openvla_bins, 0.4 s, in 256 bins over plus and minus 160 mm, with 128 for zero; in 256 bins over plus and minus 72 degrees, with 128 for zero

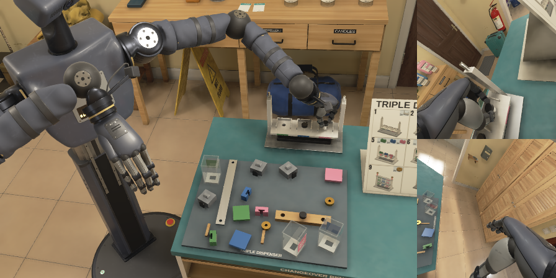R -152 63 937, 12 71 70, 63 49 -60, 96, tips 15 -12 123, 21 106 124, 4 106 125, -13 107 122, -28 104 102. L 402 -59 1460, 12 71 69, -84 44 -31, 8, tips 16 -30 124, 15 -61 125, 6 -45 63, -10 -43 56, -22 -41 51. Base. Camera 1123, -12 -71 -70

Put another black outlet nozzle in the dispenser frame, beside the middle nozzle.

128 128 128 128 128 128 255 128 128 128 128 128 128 128 128 128 128 128 128 128 128 128 132 122 135 128 128 128 0 128 128 128 128 128 128 128 128 128 128 128 128 128 128 128 128 128 128
